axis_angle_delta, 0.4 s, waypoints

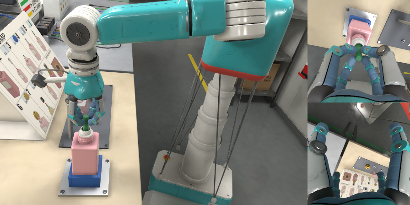R 282 -5 359, 0 0 -100, 0 100 0, 126, tips 0 -73 123, 72 0 123, 0 72 123, -72 0 123. L 354 663 205, -1 -1 -100, 98 -21 0, 16, tips 0 14 122, 14 0 122, 0 -15 122, -15 0 122. Base. Camera 136 1101 591, 12 -82 -56, -96 -24 14

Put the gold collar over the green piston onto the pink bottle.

right position: 0.0 0.0 0.0
left position: 1.3 -3.4 2.8; rotation: -0.01 0.01 1.00 7.8; gripper: 6.0; thumb: 0.0 2.2 0.1; index: 2.3 0.0 0.1; middle: 0.0 -2.2 0.1; ring: -2.1 0.0 0.1
base: 0.0 0.0 0.0
